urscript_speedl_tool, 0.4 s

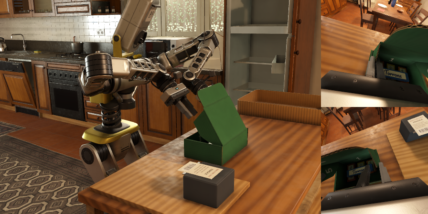R 106 366 1265, 60 70 -39, -61 8 -79, 26. L 262 393 1430, 70 52 -48, -55 -2 -83, 2. Base. Camera 1405, -1 26 97, 100 3 0

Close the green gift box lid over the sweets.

speedl(in_tool([0.026, 0.043, -0.029, 0.51, -0.72, 0.68]), a=5) # right
rq_move(194) # right
speedl(in_tool([0.000, 0.000, 0.000, 0.00, 0.00, 0.00]), a=5) # left
rq_move(255) # left
set_base([0.000, 0.000, 0.000])
